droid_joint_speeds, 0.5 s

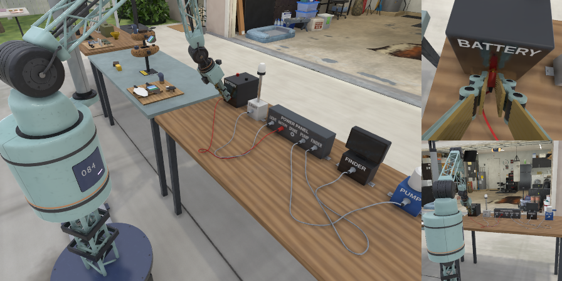R joints -72 57 107 33 -18 -17, 363 855 64, 32 44 -84, 82 -58 1, 14. Torso joints 248. Base. Camera 775 -515 742, -28 77 -57, 94 35 0

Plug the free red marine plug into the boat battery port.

[0.00, -0.01, 0.05, -0.08, -0.03, 0.08, 0.83, 0.000, 0.000, 0.000, 0.000]
